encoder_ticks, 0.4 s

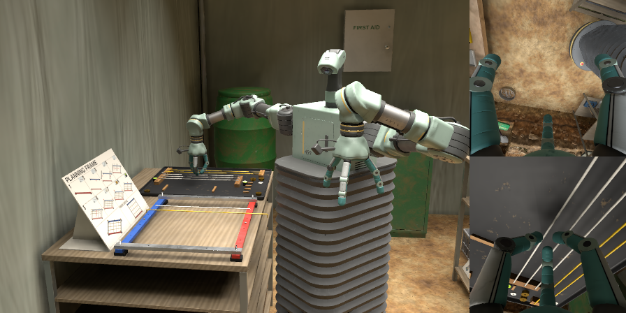R joints 78 105 -100 72 -104 84 -106, 173 -754 65, 0 0 -100, -68 -73 0, 18, tips 0 -17 147, 15 9 147, -15 8 147. L joints 119 72 -91 107 -132 147 -111, 383 415 328, 0 0 -100, 0 -100 0, 142, tips 0 82 147, 71 -41 147, -71 -41 147. Torso joints 356. Base. Camera 1301 1243 743, -54 -80 -26, -83 56 -2
2936,3247,912,2869,861,3003,838,18,0,-17,147,15,9,147,-15,8,147,3405,2863,1012,3267,545,3726,789,142,0,82,147,71,-41,147,-71,-41,147,356,0,0,2048

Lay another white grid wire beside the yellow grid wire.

2942,3236,875,2856,887,2968,843,18,0,-17,147,15,9,147,-15,8,147,3405,2862,1012,3267,545,3726,789,142,0,82,147,71,-41,147,-71,-41,147,356,0,0,2048
